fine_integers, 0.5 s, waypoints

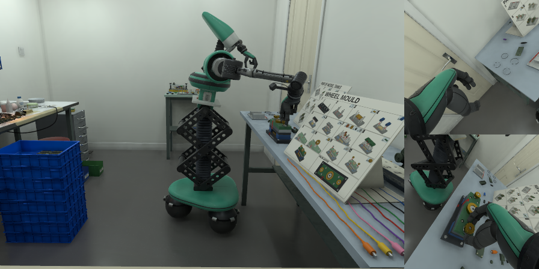R 336 -614 903, 2 1 -100, 8 100 1, 32, tips 15 23 125, 24 70 126, 7 71 125, -10 41 66, -21 39 60. L 335 347 1124, 1 0 -100, -96 26 -1, 36, tips 15 -21 124, 24 -72 125, 6 -73 126, -10 -40 66, -21 -39 60. Base. Camera -77 -1841 1164, 2 97 -26, 100 -1 2
33564,-61436,90335,1300,31208,199,3231,1455,2312,12459,2416,7025,12578,651,7062,12520,-965,4050,6586,-2139,3873,5996,33535,34729,112415,-18990,24865,-117,3634,1541,-2105,12400,2377,-7207,12541,602,-7269,12550,-1017,-4032,6605,-2108,-3872,5991,0,0,0

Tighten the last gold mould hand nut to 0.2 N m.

33539,-61419,90325,1302,31268,95,2056,1455,2912,12459,2416,6325,12578,651,6562,12520,-973,4046,6512,-2122,3868,6002,33527,34735,112413,-18991,24866,-119,3581,1528,-2115,12400,2374,-7233,12535,559,-7198,12527,-1027,-4042,6532,-2068,-3878,5997,-2,-4,-4
